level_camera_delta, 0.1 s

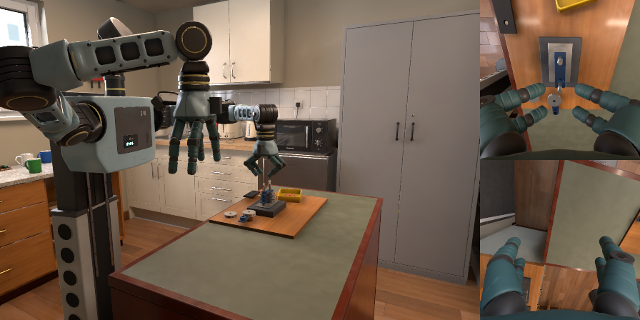R -87 109 612, 0 100 0, 27 0 96, 112, tips 19 -66 131, 19 66 131, -19 66 131, -19 -66 131. L 85 255 1074, 0 100 0, 88 0 -48, 35, tips 19 25 110, 19 -25 110, -19 -25 110, -19 25 110. Base. Camera 1253, 0 18 98, 100 1 0

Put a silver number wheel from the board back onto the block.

R500500500 L501495500500500500501t500500500i500500500m500500500r500500500 B500500500
